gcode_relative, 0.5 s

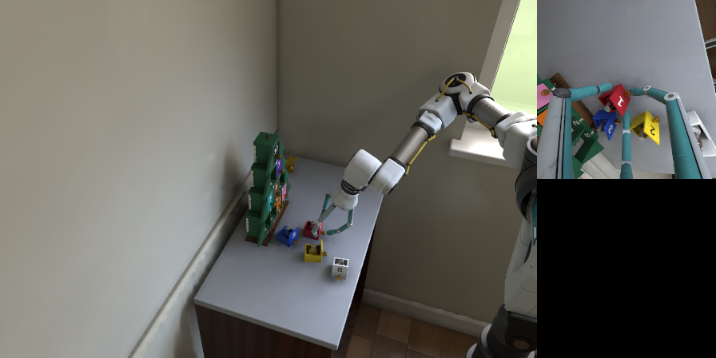R 534 -249 812, 31 1 -95, -50 85 -15, 48, tips 0 -38 199, 13 7 200, -33 19 200. Base. Camera 294 797 1912, 29 -71 -64, -93 -37 -1

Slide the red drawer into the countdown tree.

G91 G1 X0.3 Y0.2 Z-0.9 A0.0 B0.0 C0.0 S35.9
M100 (thumb) 0.0 12.7 1.1
M100 (middle) 13.7 -7.8 0.0
